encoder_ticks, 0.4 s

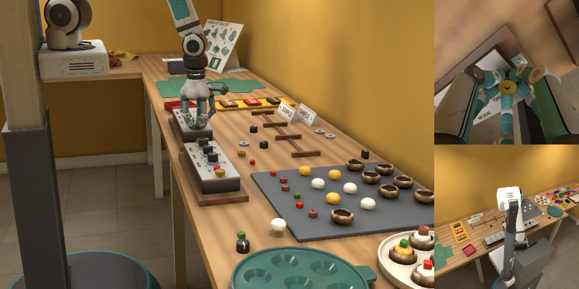R joints 23 32 128 1 19 161, 427 -152 77, 1 0 -100, -100 9 -1, 22, tips 0 -17 147, 18 -5 147, 12 16 147, -11 16 148, -18 -5 146. Torso joints 772. Base. Camera 86 -1639 528, 25 91 -32, 96 -27 -1
2307,2415,3504,2058,2267,3885,22,0,-17,147,18,-5,147,12,16,147,-11,16,148,-18,-5,146,772,0,0,2048

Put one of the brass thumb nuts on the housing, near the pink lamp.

2307,2418,3502,2055,2269,3961,29,0,-22,147,22,-7,147,14,20,146,-14,19,147,-22,-7,147,771,0,0,2048
